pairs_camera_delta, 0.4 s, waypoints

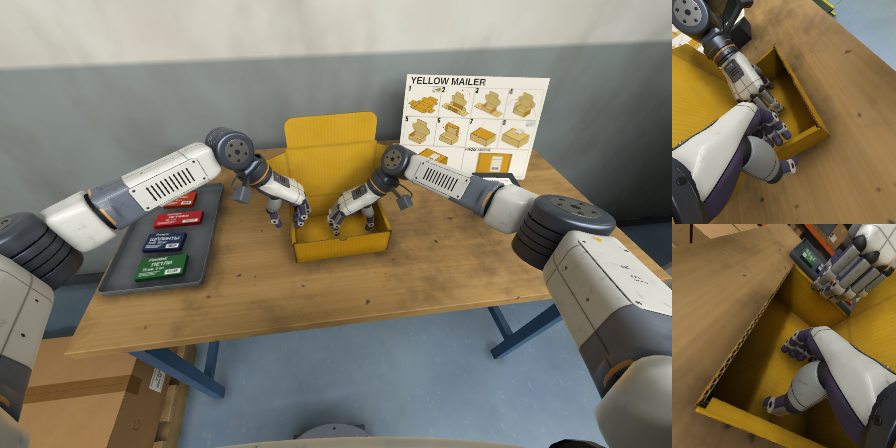R 45 12 742, -1 66 75, -99 11 -11, 72, tips 15 3 124, 21 90 125, 4 90 125, -12 91 122, -27 91 109. L -115 -4 653, -13 68 73, -97 7 -24, 26, tips 15 -26 124, 21 -68 126, 4 -66 124, -13 -68 121, -28 -70 109. Base. Head -2 49. Camera 581, 0 -66 -75

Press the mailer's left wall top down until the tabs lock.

R: position x=+3 y=+5 z=+9 rotation rx=-0.3 ry=-0.4 rz=+0.0 grip=+2 thumb thumb_x=-6 thumb_y=-2 thumb_z=+0 middle middle_x=+0 middle_y=+0 middle_z=+1 ring ring_x=+0 ring_y=+0 ring_z=+0 little little_x=+0 little_y=+2 little_z=+0 | L: position x=-2 y=+11 z=+15 rotation rx=-0.5 ry=-0.4 rz=+0.2 grip=+2 thumb thumb_x=+0 thumb_y=+0 thumb_z=+0 middle middle_x=+0 middle_y=-5 middle_z=+3 little little_x=+0 little_y=+0 little_z=+0 | base forward=+0 left=+0 turn_left=+0.0
